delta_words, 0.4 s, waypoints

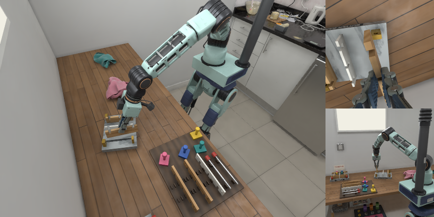R -174 623 472, -36 93 -8, 28 2 -96, 9. Camera 765, 1 72 69, 100 -2 0

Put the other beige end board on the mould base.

R left 27 down 22 away 13 tipnear 2 cw 7 tipleft 2 close 9
